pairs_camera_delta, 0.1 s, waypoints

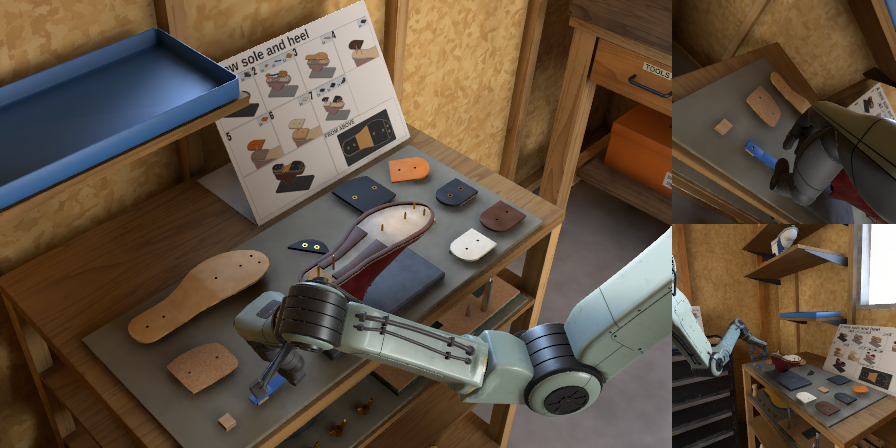R -85 207 1207, 17 63 76, -68 -48 55, 8, tips 23 36 128, 24 74 130, 8 52 88, -13 48 79. Camera 1808, 1 -75 -66

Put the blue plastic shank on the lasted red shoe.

position x=+0 y=+8 z=+4 rotation rx=-0.2 ry=-0.3 rz=+0.2 grip=+1 thumb thumb_x=+0 thumb_y=+0 thumb_z=+0 index index_x=-1 index_y=+1 index_z=+0 middle middle_x=+0 middle_y=+0 middle_z=+2 ring ring_x=+0 ring_y=+0 ring_z=+2
